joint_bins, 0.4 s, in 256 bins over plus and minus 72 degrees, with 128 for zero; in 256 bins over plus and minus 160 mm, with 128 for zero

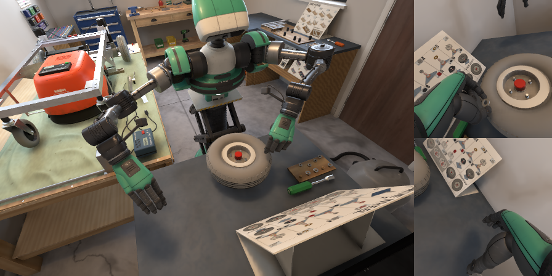R joints 76 65 -44 74 89 -78 -25, 584 -436 193, 0 0 -100, 89 46 0, 95, tips 15 -8 124, 21 102 126, 4 102 125, -12 103 122, -27 100 104. L joints 103 37 -91 96 93 -50 20, 539 -8 157, -11 -18 -98, -73 68 -5, 7, tips 15 -30 124, 15 -61 125, 6 -44 73, -10 -40 64, -22 -39 58. Torso joints 232. Base. Camera 939 -349 690, -70 20 -69, 34 94 -7

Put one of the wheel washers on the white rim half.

128 128 128 128 128 128 128 253 128 128 128 128 128 128 128 128 128 128 128 128 128 128 128 127 124 125 132 122 132 137 12 128 128 128 128 128 128 128 128 128 128 128 128 128 128 128 128 128 128 128
